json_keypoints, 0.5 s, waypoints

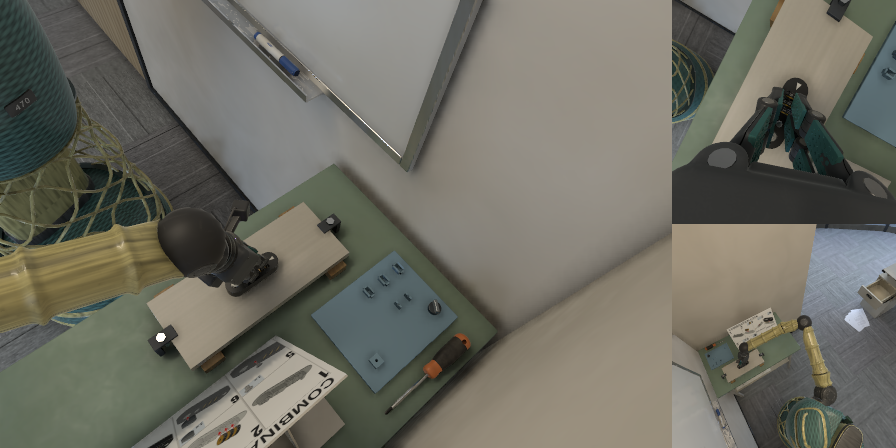R 743 -33 869, 5 37 -93, 99 -13 0, 14. Base. Camera 971 -269 1595, -17 46 -87, 87 49 10
{"arm": {"points": [736.7, -76.8, 980.6, 726.1, -30.6, 869.1, 759.9, -35.1, 869.2]}, "base": [0.0, 0.0, 0.000]}

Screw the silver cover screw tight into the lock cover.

{"arm": {"points": [758.8, -69.8, 978.6, 717.3, -46.0, 867.2, 743.8, -24.6, 867.1]}, "base": [-0.1, 0.0, -0.001]}
